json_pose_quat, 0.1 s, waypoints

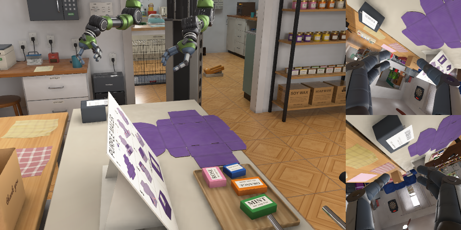R 731 -204 258, 63 46 -62, -36 89 30, 53, tips 0 -36 146, 12 34 146, -12 34 146. L 731 220 259, 64 -46 -62, 36 89 -30, 53, tips 0 36 146, 12 -34 147, -12 -34 147. Base. Camera 2011 715 545, -87 -33 -36, -35 94 -1
{"right": {"position": [0.731, -0.204, 0.258], "rotation": [0.381, -0.109, 0.893, 0.212], "gripper": 0.053, "thumb": [0.000, -0.036, 0.146], "index": [0.012, 0.034, 0.146], "middle": [-0.012, 0.034, 0.146]}, "left": {"position": [0.731, 0.220, 0.259], "rotation": [0.384, 0.109, 0.892, -0.212], "gripper": 0.053, "thumb": [0.000, 0.036, 0.146], "index": [0.012, -0.034, 0.147], "middle": [-0.012, -0.034, 0.147]}, "base": [0.000, 0.000, 0.000]}

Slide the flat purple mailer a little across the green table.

{"right": {"position": [0.731, -0.205, 0.257], "rotation": [0.379, -0.103, 0.894, 0.217], "thumb": [0.000, -0.036, 0.145], "index": [0.012, 0.035, 0.147], "middle": [-0.012, 0.035, 0.147]}, "left": {"position": [0.731, 0.219, 0.260], "rotation": [0.383, 0.103, 0.894, -0.210], "gripper": 0.052, "thumb": [0.000, 0.035, 0.146]}, "base": [-0.006, 0.086, -0.070]}
